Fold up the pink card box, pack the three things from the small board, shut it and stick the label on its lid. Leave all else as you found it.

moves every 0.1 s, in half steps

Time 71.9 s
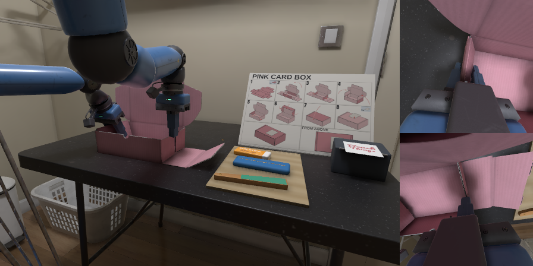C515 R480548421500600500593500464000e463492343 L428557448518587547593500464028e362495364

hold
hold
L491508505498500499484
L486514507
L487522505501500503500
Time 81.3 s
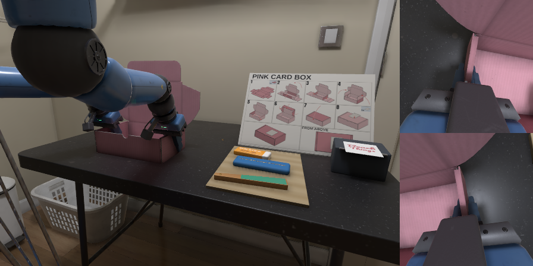C515 R482561427517587546593500464013e458496323 L426561449517587546593500464013e362495364

hold
hold
hold
R500500500500500500500 L500500500500500500500
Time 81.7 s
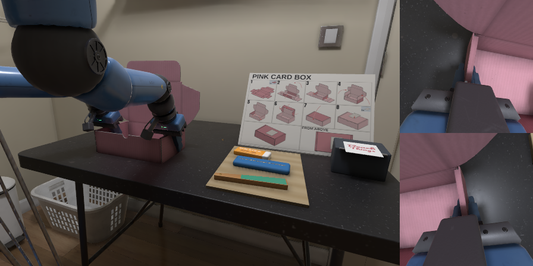C515 R482561427518587546593500464013e459495323 L426561449517587546593500464013e362495364

hold
hold
hold
R502500501500500500519 L500500500500500500519
hold
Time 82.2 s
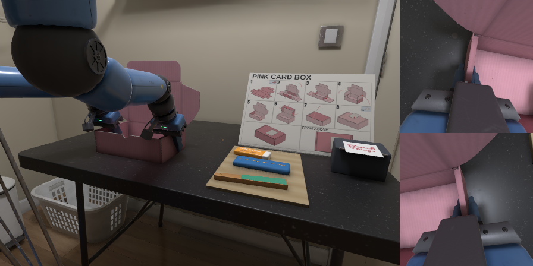C515 R482561427518587546593500464013e458495323 L426561449518587546593500464013e362495364

hold
R500500500
hold
hold
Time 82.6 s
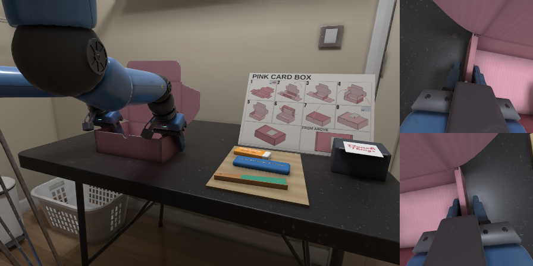C515 R482560427518587546593500464032e459495323 L426560449517587546593500464032e362495364

R500498500 L500498500
R500484500 L501484503503500499500
R501464498 L501466503
R501444498 L500446500
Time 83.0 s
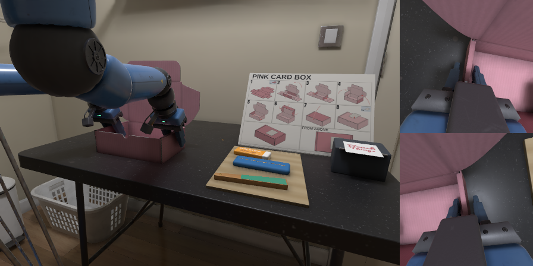C515 R482555427518587546593500464032e458495322 L426555449518587546593500464032e362495364

R500432500 L500430500
R500426500 L500426500
R505428498501498498535 L499432502502506501500
R525442489496488498500 L494454508503520497500
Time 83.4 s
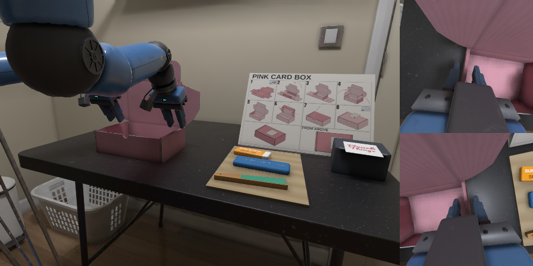C515 R483539427517587547594499466032e458495321 L426540449520586547592500460032e361495363

R542460480491476496500 L490474513504532495500
R548480476487464494500 L490482513507536494500
R545498474484454493500 L489482510509538495500
R547504473482450492500 L488482512507538494500
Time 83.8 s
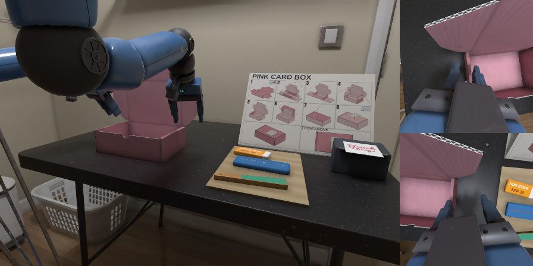C515 R494536421508591541600493496067e459495323 L423536452536583543577499436032e359495361

R549504470482448492500 L488482512508538493500
R554504468480448491500 L489482510508538493500
R561506464480446491500 L487482509507538494500
R570510462480446491500 L487482509507538494500
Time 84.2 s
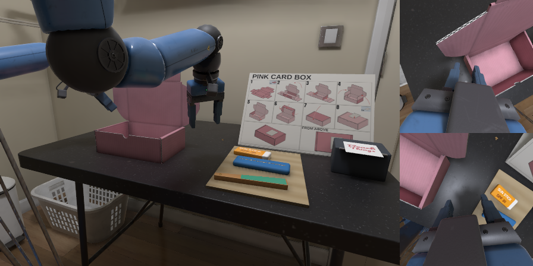C515 R506537413499596529592489537067e464495329 L420532454552578534555500417032e358495361

R577512461480448491500 L487482509507538494500
R585514458480448491500 L487482509509538495500
R591518456482448492500 L487482509507538494500
R594518453482448492500 L487480509507538494500
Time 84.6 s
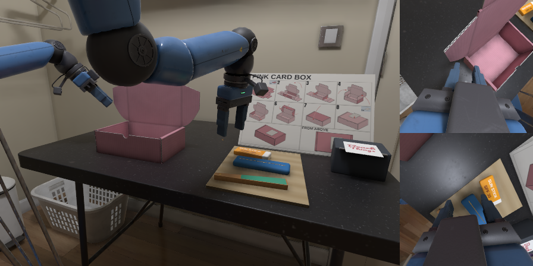C515 R526541404496599514570492571067e473493336 L418527456564574521529503404032e360495366

R594520453480448491500 L485482509507536494500
R592524457480450491500 L485482509507536494500
R578532463484458491500 L484482506507538494500
R545548479492476494500 L484482506507538494500
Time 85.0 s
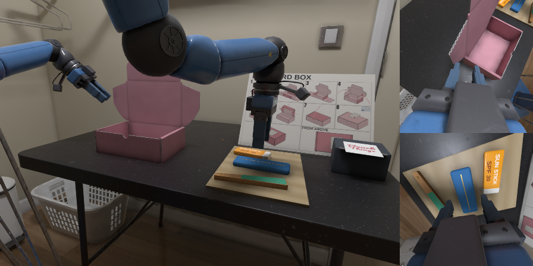C515 R544547395499600501542500591067e483489342 L414523458571570506501508400032e360494375

R514554493497490497500 L483482508507538494500
R501532498499498497500 L483482508507538494500
R500508500 L481482507507536494500
L484482506507534494500
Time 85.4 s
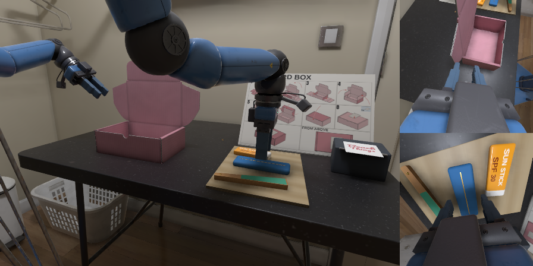C515 R545553395500600500540500592067e484489343 L410520460573567490473514405032e360491386

L487486505504528495500
hold
L500498500500504500500
L501500498
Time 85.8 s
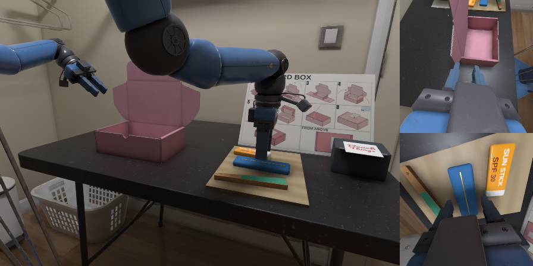C515 R545553395500600500540500592067e484489342 L409518460573566483464516408032e360490391

hold
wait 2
L499498497
L498498495
hold
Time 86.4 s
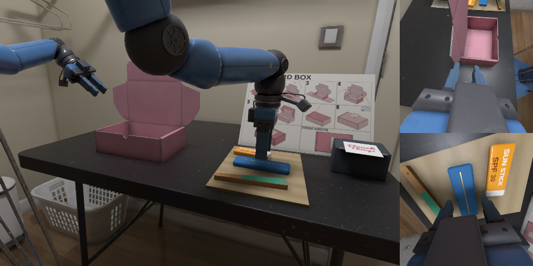C515 R545553395500600500540500592067e484489342 L409518460573566483464516408032e360490391

hold
R500498500
hold
R500504500
R496520498
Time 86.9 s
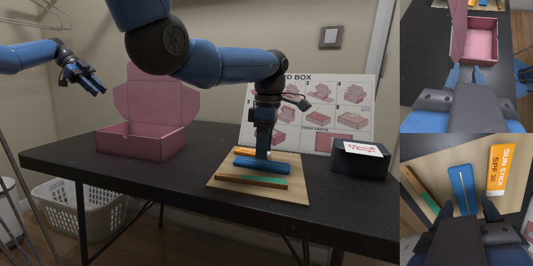C515 R545553395500600500540500592067e484489342 L409518460573566483464516408032e360490391

R496534498
R496540498
R500534500
R500518500
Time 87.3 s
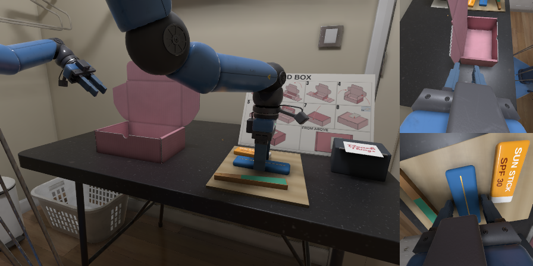C515 R544561394500600500540500592067e485488343 L409518460573566483464516408032e360490391

hold
hold
R501498498500500500483
hold
R500500500
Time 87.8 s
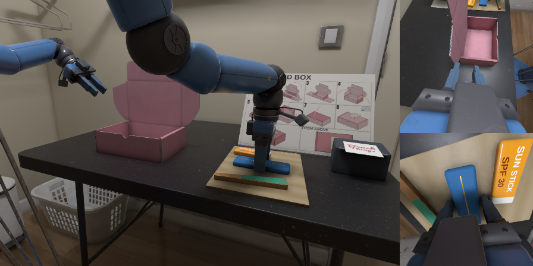C515 R544562394500600500540500592063e485488343 L409518460573566483464516408032e360490391

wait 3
R500500500500500500494
hold
hold
R500474500
R497446501
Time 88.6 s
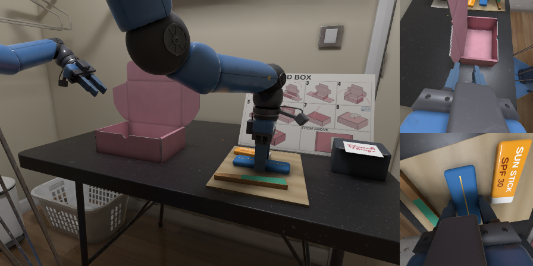C515 R544560394500600500540500592055e484489343 L409518460573566483464516408032e360490391

R489432504
R473430510 L498498499
R442444522499498502500
R414462535499496502500
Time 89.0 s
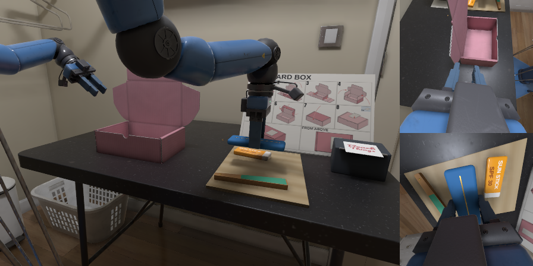C515 R540547396500600500540499592055e480490341 L409518460573566483464516408032e360490391

R397474543500496500500
R391478545500496500500
R391480545
R391484547
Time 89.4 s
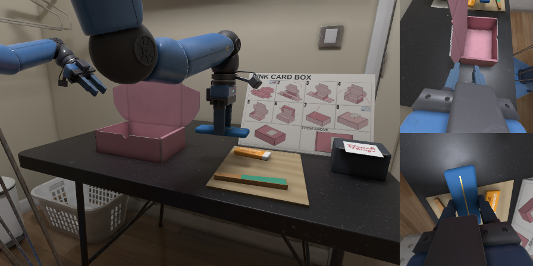C515 R514540407501600500537500593055e471492340 L409518460573566483464516408032e360490391

R392490549502498501500
R392496554
R394500555502500501500
R395502556504500502500
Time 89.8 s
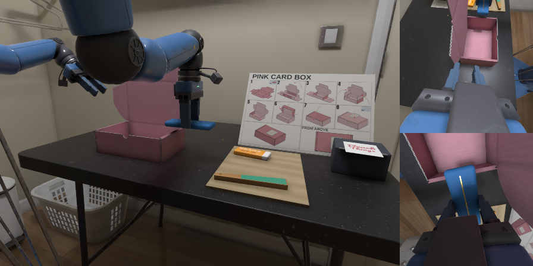C515 R491539418501600501537499593055e465492343 L409518460573566483464516408032e360490391

R395504557504500500500
R394502559504500500500
R395502557
R398504555504500500500
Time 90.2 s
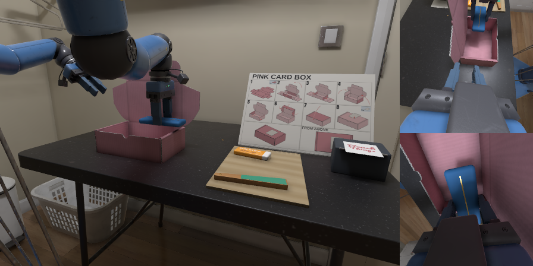C515 R468539431502600503536496593055e460490350 L409518460573566483464516408032e360490391

R416508543
R439510532
R468506518
hold
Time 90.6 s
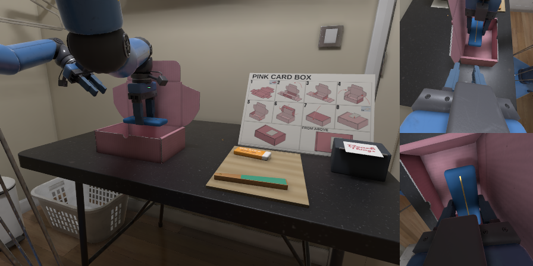C515 R454541438502600504537495593055e456488355 L409518460573566483464516408032e360490391

hold
hold
R502522501500498500500
R502546501
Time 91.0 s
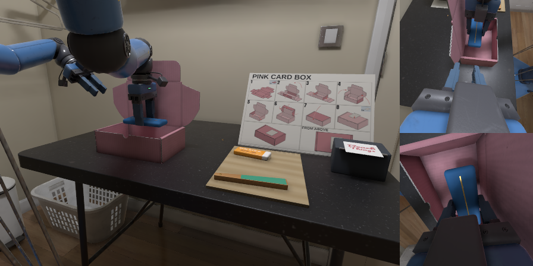C515 R454543438502600504536495593055e457488355 L409518460573566483464516408032e360490391

R500562500
R500568500
R500560500
R500546500
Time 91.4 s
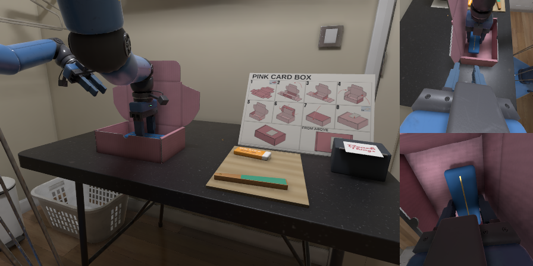C515 R454557438502600504536495593055e457488356 L409518460573566483464516408032e360490391

R500532500
R500522500502500501510
R501512498500500500508
hold
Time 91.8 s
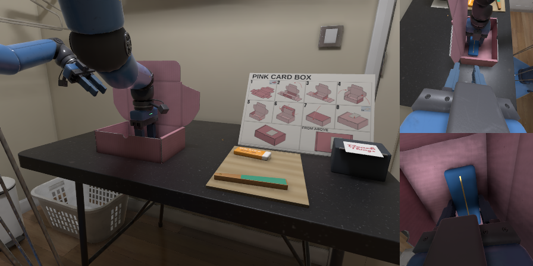C515 R454563438502600505536495593055e457488357 L409518460573566483464516408032e360490391

hold
hold
hold
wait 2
R497470497
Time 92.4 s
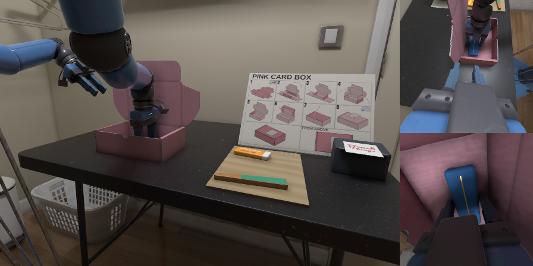C515 R454563438502600504536495593063e457488357 L409518460573566483464516408032e360490391

R501440489
R521422472
R549416454497500503488
R577426443492500503500
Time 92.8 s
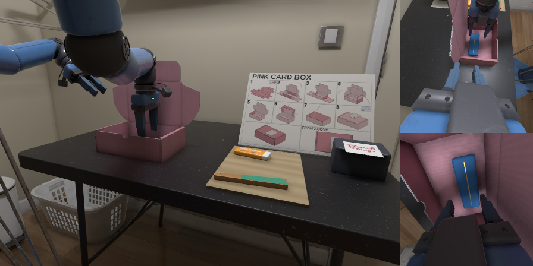C515 R459547432501600504536496593063e458490350 L409518460573566483464516408032e360490391

R594444439493500501500
R605468443
R614484449497500501500
R617494450
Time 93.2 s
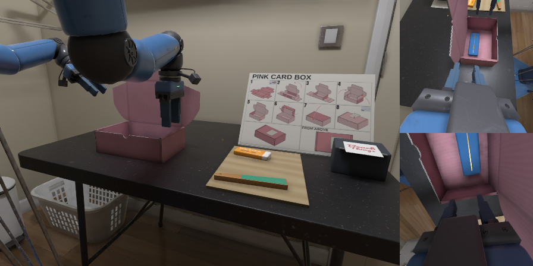C515 R482539420500600501536499593051e464492342 L409518460573566483464516408032e360490391

R618500449
R614504438498498499500
R604506427498494499500
R591510412499492497500
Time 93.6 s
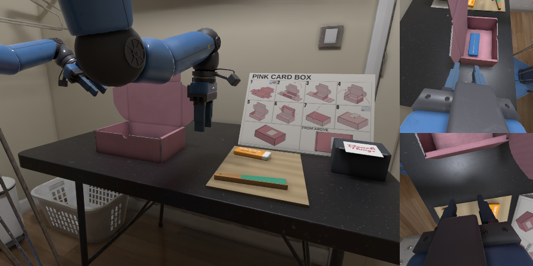C515 R506539407499600500534500594051e468493338 L409518460573566483464516408032e360490391

R583512401499492497500
R578512397499490497500
R573514397498490499500
R569520402498490499500
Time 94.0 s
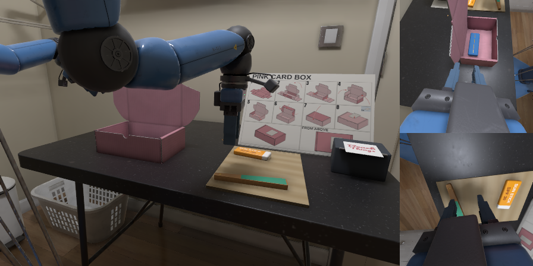C515 R523542385499600500527500596051e467495329 L409518460573566483464516408032e360490391

R562528412501492498500
R539546443499494497500
R515556476498498499500
R505538494
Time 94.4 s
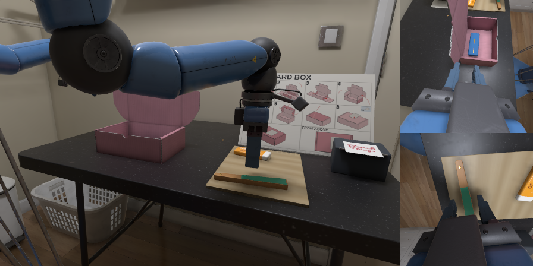C515 R532551372499600500523500597051e467495326 L409518460573566483464516408032e360490391

hold
hold
R500500500
R500504500
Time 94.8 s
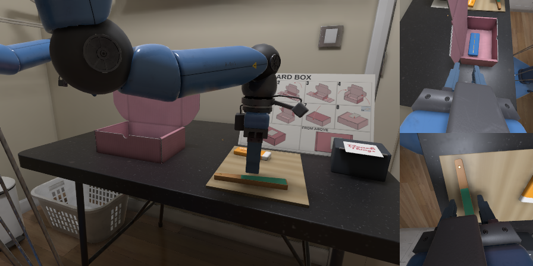C515 R532553372500600500523500597051e467495326 L409518460573566483464516408032e360490391

R496518500
R494532499
R496540500
R500536500
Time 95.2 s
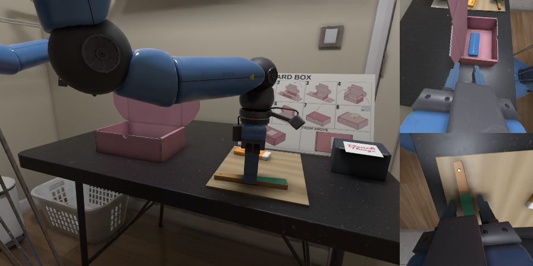C515 R531560372500600500523500597051e466495326 L409518460573566483464516408032e360490391

R500520500
R500506500
hold
R500500500500502500471
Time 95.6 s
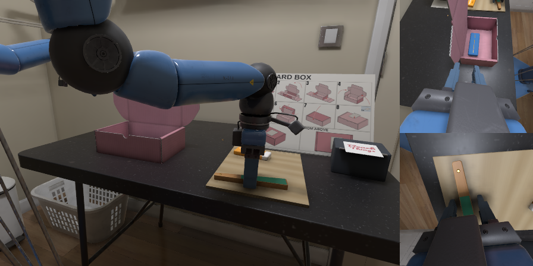C515 R531562372500600500523500597051e467495326 L409518460573566483464516408032e360490391

hold
hold
R501498498
hold
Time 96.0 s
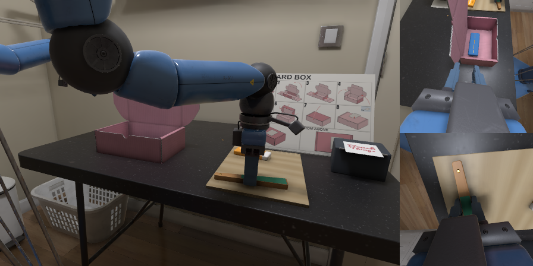C515 R531562372500600500524500597025e467495326 L409518460573566483464516408032e360490391

hold
hold
R500500500500498500495
hold
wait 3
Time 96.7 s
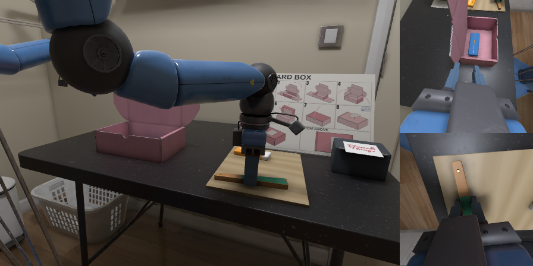C515 R531562372500600500523500597025e467495326 L409518460573566483464516408032e360490391

R500472500
R497444501
R491432511500502500500
R481432527500504500500
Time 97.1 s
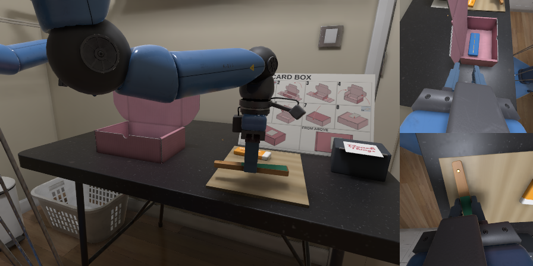C515 R531552373500600500524500597025e466495326 L409518460573566483464516408032e360490391

R463446556500506500500
R446464583500508500500
R438474597500508500500
R434478602499510502500
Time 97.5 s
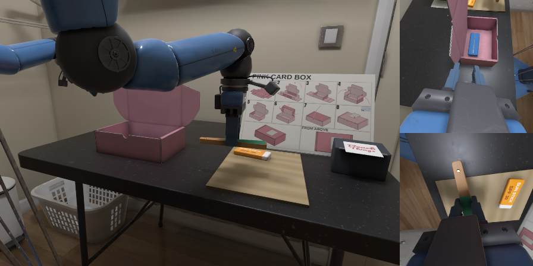C515 R520543389501600500529500596025e467494330 L409518460573566483464516408032e360490391

R429482597501510503500
R423484590502508501500
R409488575502506501500
R396492560502504501500
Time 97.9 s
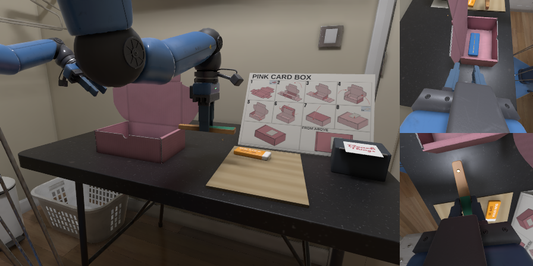C515 R503539409501600500535500594025e467493338 L409518460573566483464516408032e360490391

R386500542
R382502532
R380504526
R381504525
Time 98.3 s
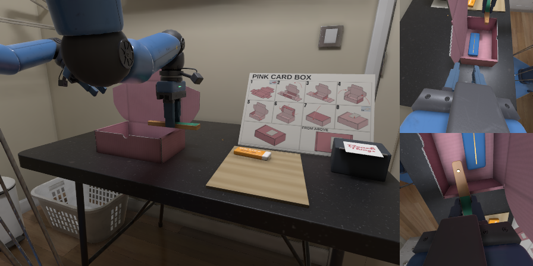C515 R480539416501600500536499593025e462493339 L409518460573566483464516408032e360490391

R381506525499500502500
R385506525
R407508521
R431510517
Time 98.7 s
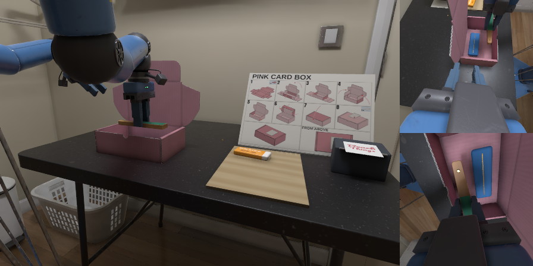C515 R453540422501600500536500593025e457492343 L409518460573566483464516408032e360490391

R464508508
R490502502
R500500500
hold
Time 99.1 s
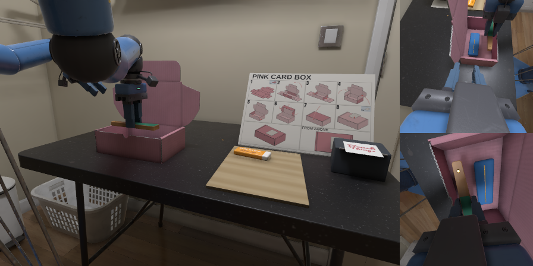C515 R449541423500600500536500593025e456492344 L409518460573566483464516408032e360490391

R500504500
R501522498500502500500
R502544496
R503562497
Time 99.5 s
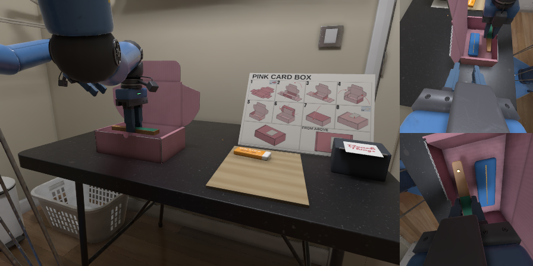C515 R449545423500600500536500593025e456492344 L409518460573566483464516408032e360490391

R503568497
R501560498
R500548500
R500534500
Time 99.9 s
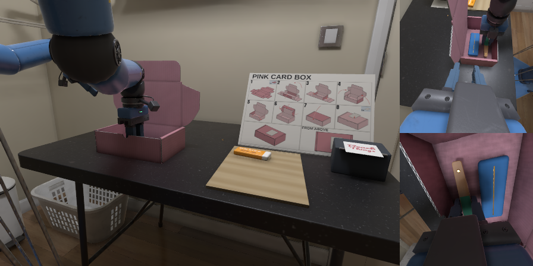C515 R449560423500600500536500593025e456492344 L409518460573566483464516408032e360490391

R500524500500500500510
R500512500500500500508
hold
hold
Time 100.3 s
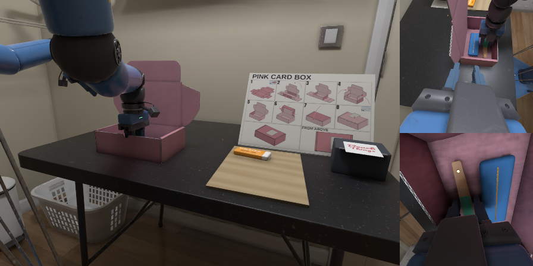C515 R449564423500600500536500593033e456492345 L409518460573566483464516408032e360490391

hold
hold
R500472500
R504444500
R529426500
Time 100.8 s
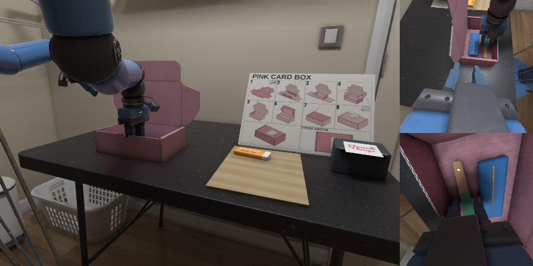C515 R449559423500600500536500593033e456492344 L409518460573566483464516408032e360490391

R557418500
R581426500500500500500
R601442496500500500539
R610462485
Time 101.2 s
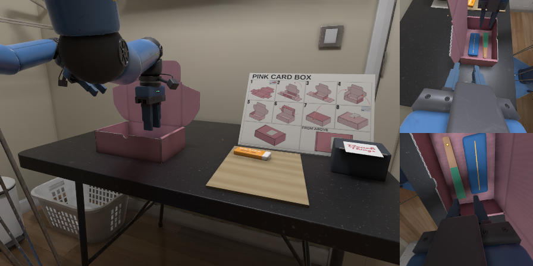C515 R466542423500600501536500593033e460492343 L409518460573566483464516408032e360490391

R614478473
R614490462
R614498458
R616502463498502499500
